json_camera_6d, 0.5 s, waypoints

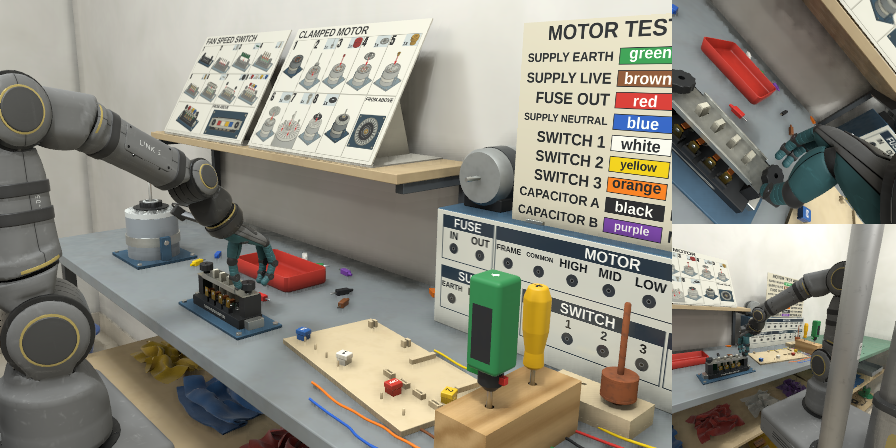R -148 98 1124, 1 97 23, 78 -15 61, 33, tips 15 16 105, 20 62 106, 5 62 106. Base. Camera 442, 0 -97 -23
{"arm": {"position": [-0.148, 0.098, 1.124], "rotation": [-0.630, -0.178, 0.756, 0.777, -0.152, 0.611], "gripper": 0.033, "thumb": [0.015, 0.016, 0.105], "index": [0.020, 0.062, 0.106], "middle": [0.005, 0.062, 0.106]}, "base": [0.000, 0.000, 0.000]}

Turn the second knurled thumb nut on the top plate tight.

{"arm": {"position": [-0.139, 0.092, 1.147], "rotation": [-0.634, -0.178, 0.752, 0.773, -0.154, 0.615], "gripper": 0.022, "thumb": [0.013, 0.020, 0.104], "index": [0.020, 0.062, 0.106], "middle": [0.005, 0.062, 0.106]}, "base": [0.000, 0.000, 0.000]}
